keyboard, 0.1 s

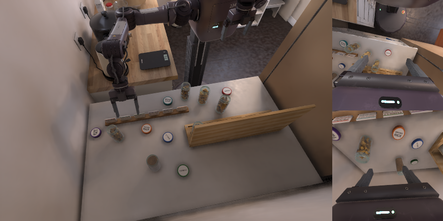R -211 655 365, 9 81 -57, 99 0 16, 86. L 314 512 714, 0 100 0, 96 0 29, 110. Base. Camera 862, -4 87 50, 100 4 0

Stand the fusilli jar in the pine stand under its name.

R> a22 f9 k1
